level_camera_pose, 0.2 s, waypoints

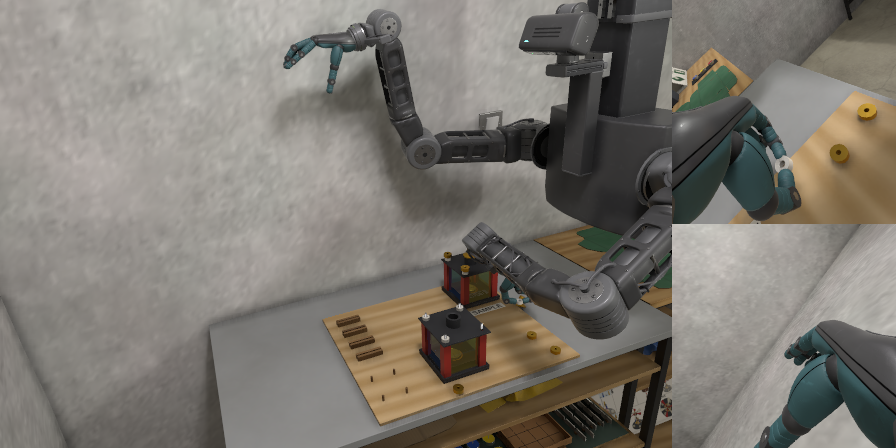R -77 121 1204, -58 80 -13, -78 -59 -19, 96, tips 15 -12 123, 21 106 124, 4 106 125, -13 107 122. L 421 749 1087, 0 100 1, -100 0 -4, 6, tips 18 -30 106, 19 -57 108, 7 -44 65, -10 -42 58. Base. Camera 830, -4 39 92, 99 10 0
R481530551442580487422441481096t500500500i500500500m500500500r500500500 L605687522500600501400500496006t500500500i500500500m500500500r500500500 B500500500

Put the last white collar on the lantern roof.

L596682513500600501400500492000t500498499i501505498
